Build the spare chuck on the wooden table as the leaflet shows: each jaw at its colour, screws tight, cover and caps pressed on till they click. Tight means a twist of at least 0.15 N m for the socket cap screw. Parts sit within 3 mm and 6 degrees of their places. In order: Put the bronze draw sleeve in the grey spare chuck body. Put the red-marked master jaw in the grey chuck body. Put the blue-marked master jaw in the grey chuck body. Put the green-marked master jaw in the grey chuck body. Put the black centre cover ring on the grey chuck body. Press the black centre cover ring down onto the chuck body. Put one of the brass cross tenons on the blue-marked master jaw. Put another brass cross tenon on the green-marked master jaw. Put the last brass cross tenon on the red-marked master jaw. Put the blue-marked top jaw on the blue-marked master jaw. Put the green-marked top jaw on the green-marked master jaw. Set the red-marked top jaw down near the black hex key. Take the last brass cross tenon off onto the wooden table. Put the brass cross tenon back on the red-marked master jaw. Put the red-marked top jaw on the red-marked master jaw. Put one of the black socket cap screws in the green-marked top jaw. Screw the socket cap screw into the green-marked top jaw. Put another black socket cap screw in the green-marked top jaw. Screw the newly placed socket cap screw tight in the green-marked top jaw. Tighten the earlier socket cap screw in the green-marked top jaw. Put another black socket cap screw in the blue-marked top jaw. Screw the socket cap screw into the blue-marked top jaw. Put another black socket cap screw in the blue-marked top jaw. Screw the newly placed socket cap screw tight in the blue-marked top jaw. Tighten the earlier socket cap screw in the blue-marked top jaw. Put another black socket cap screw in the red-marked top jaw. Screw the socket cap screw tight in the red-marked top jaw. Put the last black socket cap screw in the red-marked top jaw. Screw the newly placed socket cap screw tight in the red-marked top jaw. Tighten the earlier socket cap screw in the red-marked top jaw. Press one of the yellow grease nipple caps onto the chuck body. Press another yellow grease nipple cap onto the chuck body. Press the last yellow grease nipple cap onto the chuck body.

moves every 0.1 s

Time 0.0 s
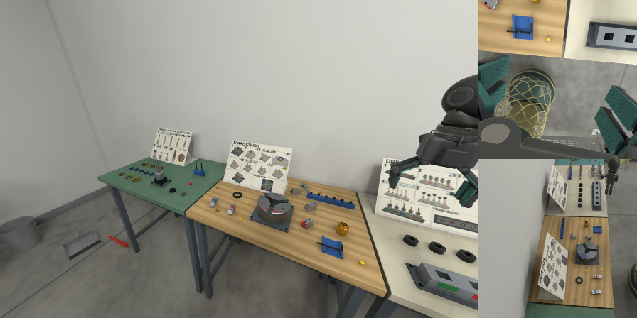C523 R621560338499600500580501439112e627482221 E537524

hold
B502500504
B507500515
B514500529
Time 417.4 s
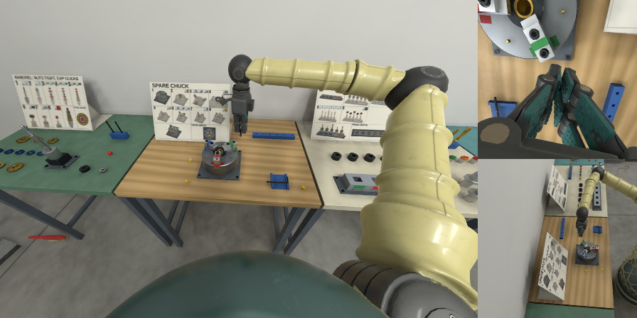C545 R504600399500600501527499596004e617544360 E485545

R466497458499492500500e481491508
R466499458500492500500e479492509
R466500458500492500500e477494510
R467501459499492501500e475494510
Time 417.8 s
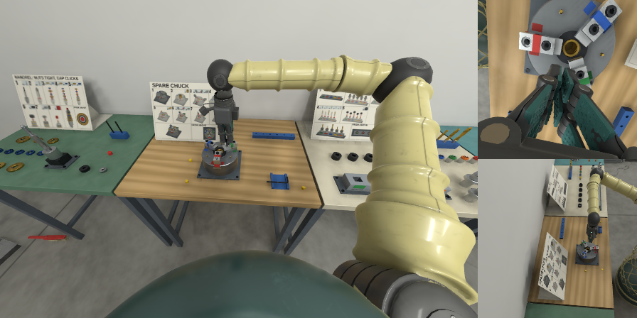C545 R488599378500600501514499599003e607540364 E485545

R471504464499492501500e476495509
R477507471499494500500e480497508
R486508483499497500500e487502506
R493507492
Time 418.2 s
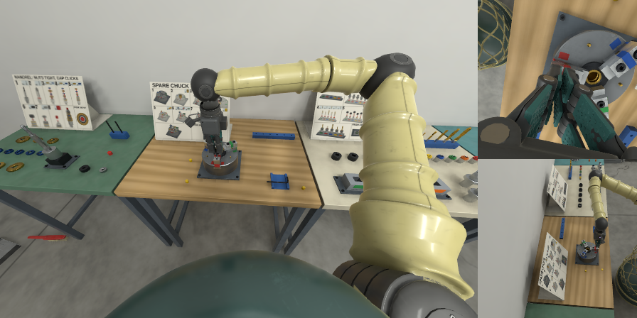C545 R480601368501600501507499600003e599539368 E485545

R498504498499499501500
hold
R500499500
hold
hold
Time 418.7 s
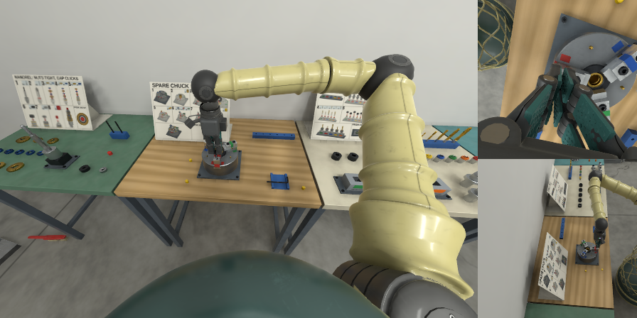C545 R479602367500600500506500600003e599539368 E485545

R500502500
R500505500
R500506499
R500505499
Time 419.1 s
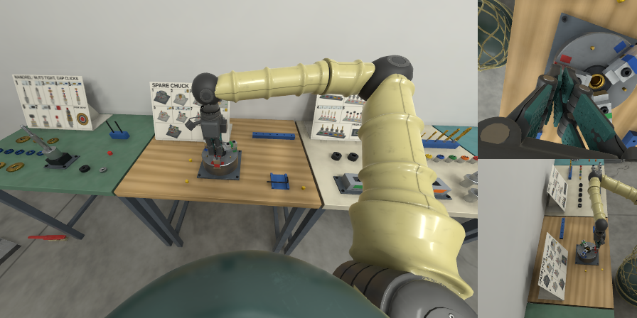C545 R479604367500600500506500600003e599540368 E485545

R500504500
R500504500
R500504500
R499504500
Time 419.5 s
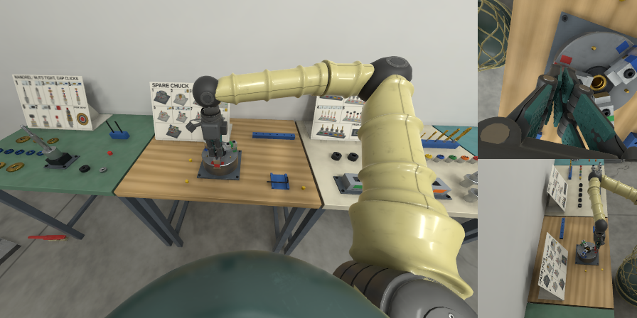C545 R479606367500600500506500600003e599540368 E485545

R499504499
R499505499
R499505500
R499504500
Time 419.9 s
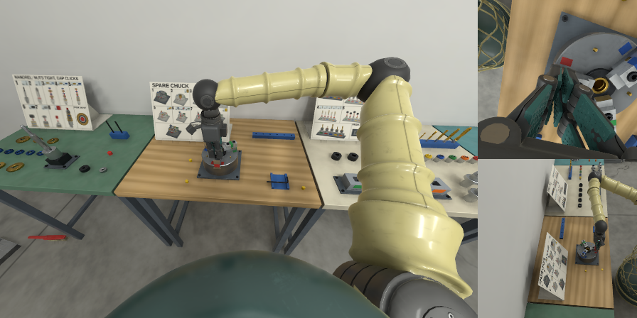C545 R479608367500600500506500600003e598541368 E485545

R499504500e498505502
R499504499
R500505499
R500505500
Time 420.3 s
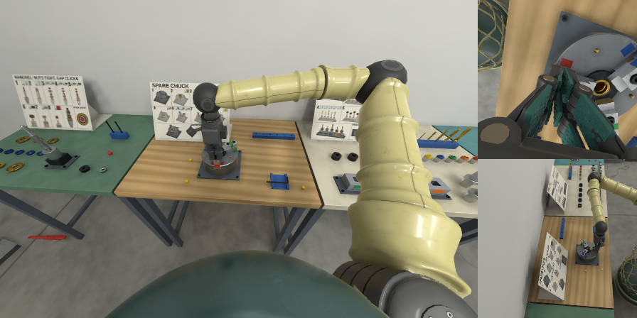C545 R479610367500600500506500600003e598543369 E485545

R500504499500500500500
R500500500
hold
hold
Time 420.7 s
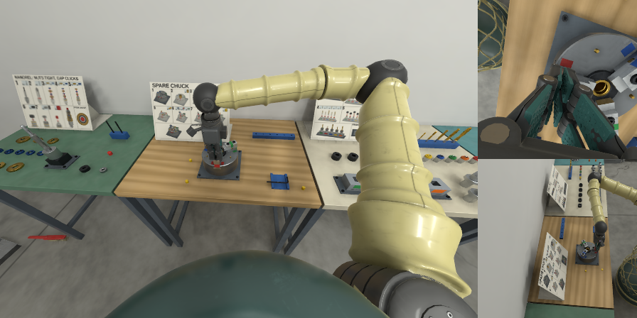C545 R479610367500600500506500600003e598543369 E485545

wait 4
R499498499
R499497500
hold
hold
hold
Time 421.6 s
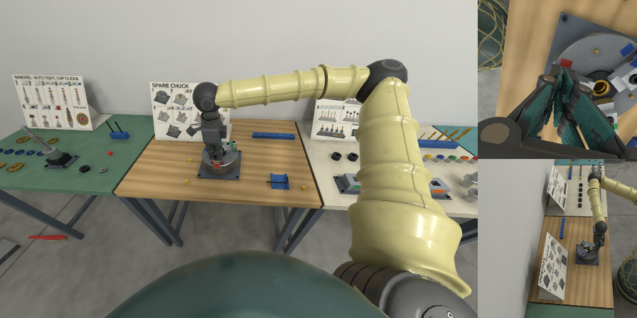C545 R479610367500600500506500600003e598542369 E485545

R500499499
hold
hold
R501499499
R501500499
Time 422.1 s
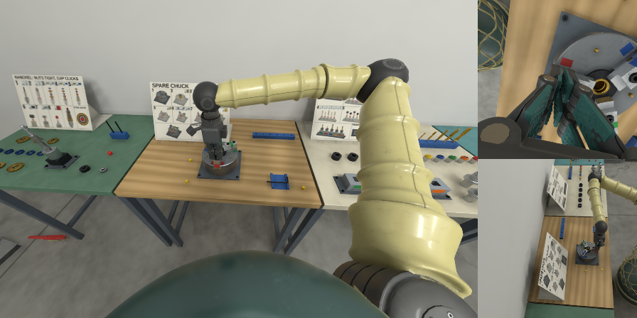C545 R479609367500600500506500600003e598542369 E485545

R500503500
R500505500
R500505500
hold
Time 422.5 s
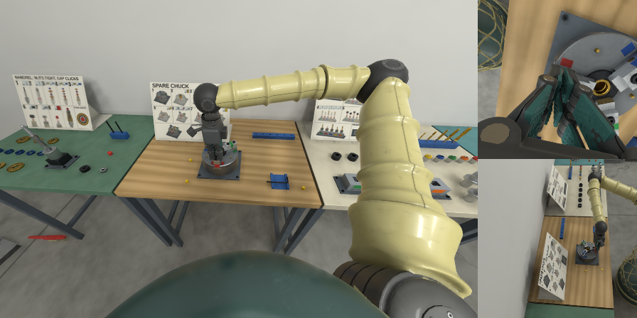C545 R479610367500600500506500600003e598542369 E485545

R500500500
hold
hold
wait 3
R500498500
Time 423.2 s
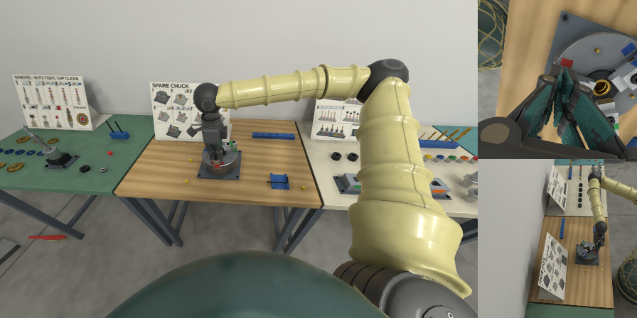C545 R479610367500600500506500600003e598542369 E485545

R499497500
hold
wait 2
R500499499
R499498499
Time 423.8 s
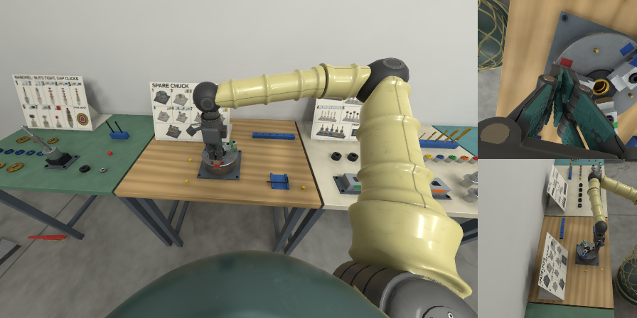C545 R479609367500600500506500600003e598541369 E485545

R499499500
R499502500
R499504500
R499505500
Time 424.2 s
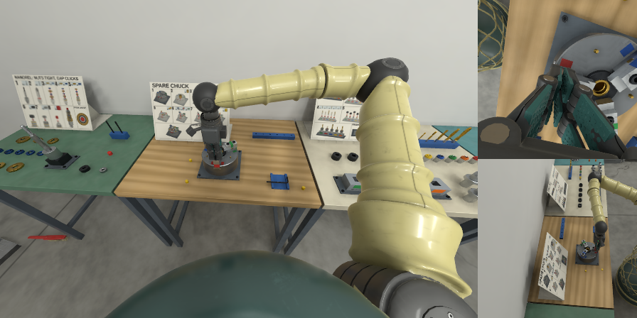C545 R479610367500600500506500600003e598542369 E485545

R499504500
R499500500
hold
hold
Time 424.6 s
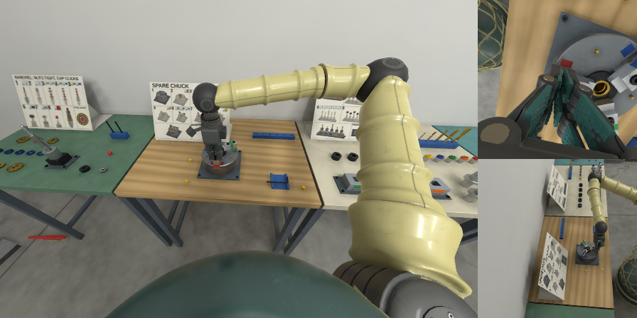C545 R479610367500600500506500600003e597541369 E485545

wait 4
R499498500
R499497500
hold
hold
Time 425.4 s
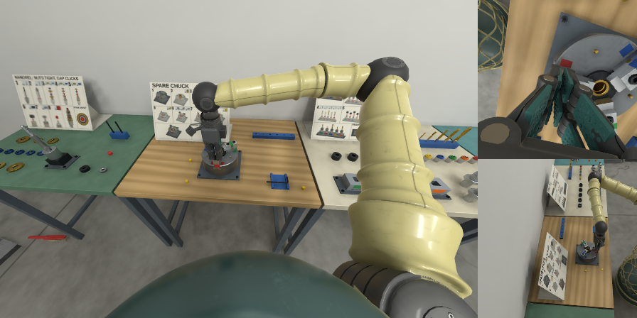C545 R478609367500600500506500600003e597541369 E485545

hold
hold
R501499499
R501499498
R501500499
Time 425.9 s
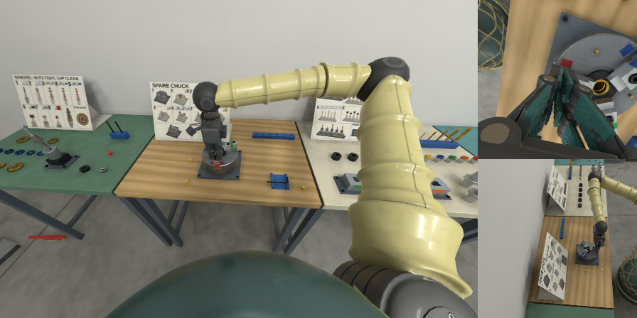C545 R479609367500600500506500600003e598541369 E485545

R500503499
R500505500
R500505500
R500500500
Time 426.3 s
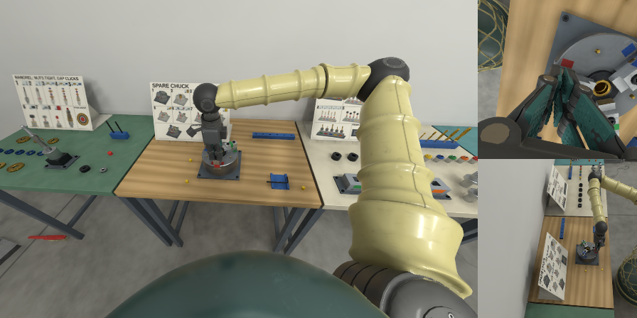C545 R479610367500600500506500600003e598541369 E485545

hold
hold
hold
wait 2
R499498500
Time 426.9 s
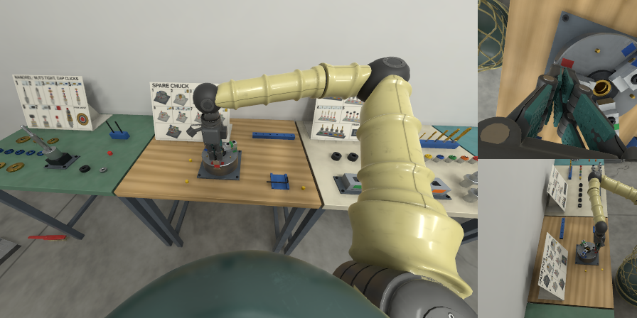C545 R479610367500600500506500600003e598541369 E485545

R499497500
hold
R500499499
hold
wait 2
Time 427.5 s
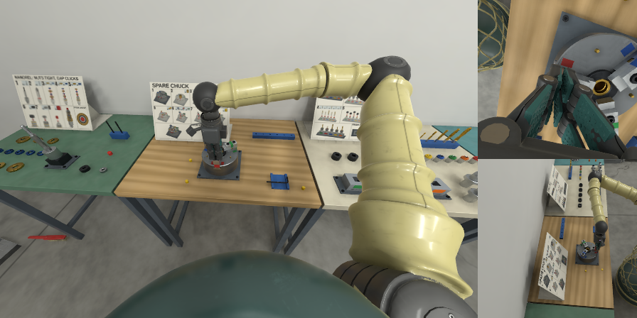C545 R479609367500600500506500600003e598540368 E485545

R500499501
R500499502
R500501501
R500503500
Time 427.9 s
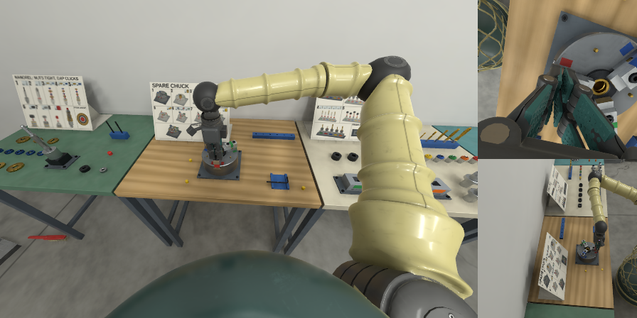C545 R479609368500600500506500600003e598540368 E485545

R499504500
R499504501
R500500500
hold
hold
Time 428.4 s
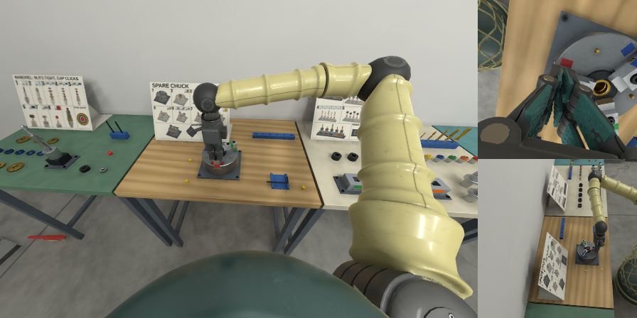C545 R479610367500600500506500600003e598540368 E485545

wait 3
R499499500
R499497500
hold
hold
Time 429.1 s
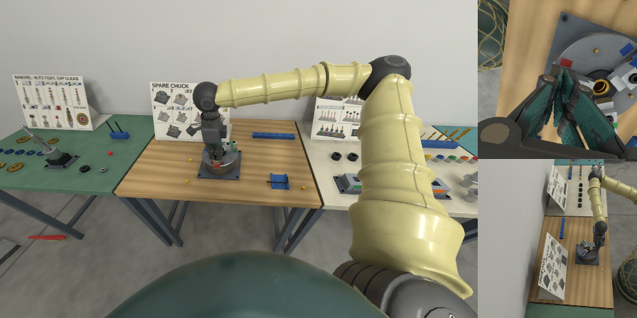C545 R479609368500600500506500600003e598540368 E485545

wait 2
R500499499
hold
R500500499
R500503500
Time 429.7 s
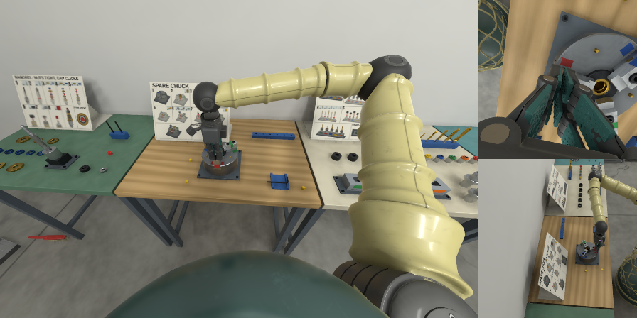C545 R479609367500600500506500600003e598540368 E485545

R500505500
R500504500
R499504500
R500500500
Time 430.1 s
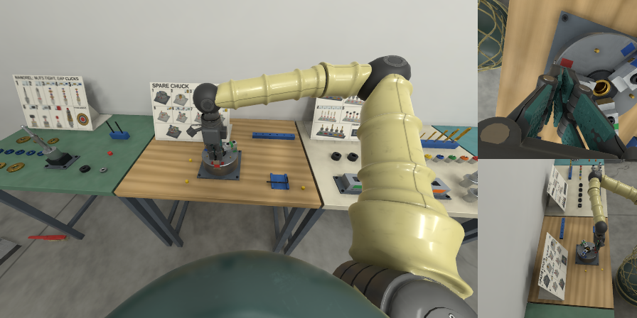C544 R479610368500600500506500600003e598540369 E485545

hold
hold
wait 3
R499498500
R499497500
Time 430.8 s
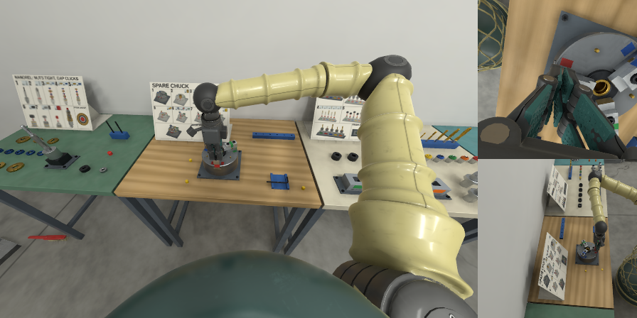C545 R479610367500600500506500600003e598540368 E485545

hold
hold
hold
R500499499
R501498499
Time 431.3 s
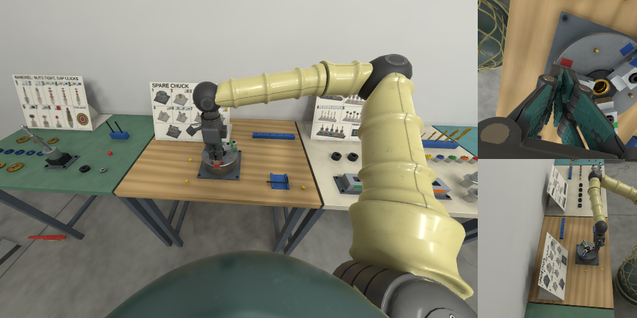C545 R479609367500600500506500600003e598539368 E485545

R501499500
R500503500
R499505500
R499505499
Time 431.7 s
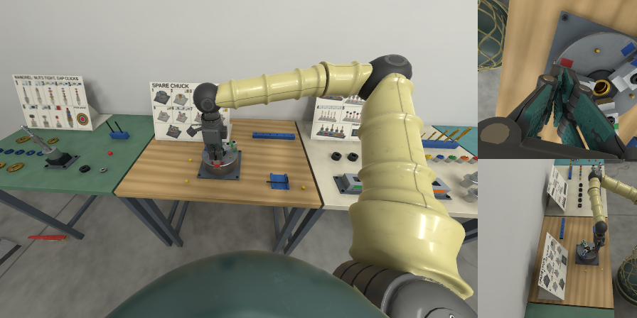C545 R479610367500600500506500600003e598540368 E485545

R500503499
R500500500
R500500500
hold
hold
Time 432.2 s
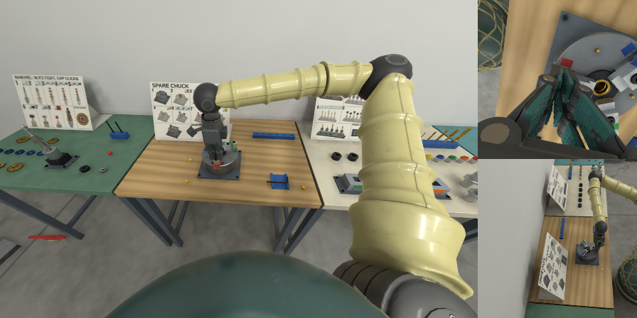C545 R479610367500600500506500600003e598539368 E485545

hold
hold
R500498500
R499497499
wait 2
